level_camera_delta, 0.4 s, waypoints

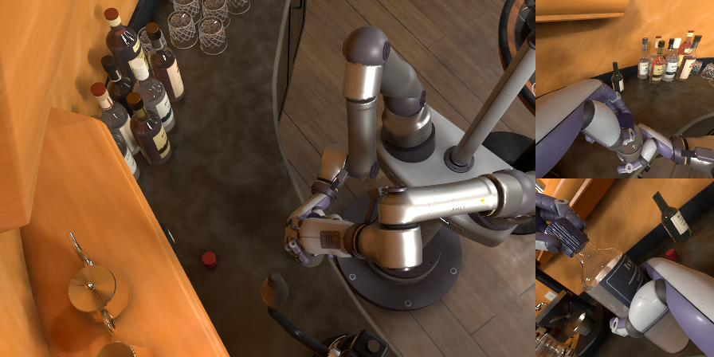R 84 1171 351, 20 19 -96, -98 1 -20, 40, tips 16 13 136, 24 73 137, 5 67 137, -14 76 133. L 81 1032 385, -4 87 50, 100 0 9, 24, tips 18 -31 137, 24 -71 137, 6 -72 137, -11 -28 70. Camera 2199, -2 90 43, 100 2 0

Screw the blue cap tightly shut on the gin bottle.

R500500500500501500485t501528497i499485496m500492496r500494499 L499500500500497500503t500502500i500498500m500499500r500500501
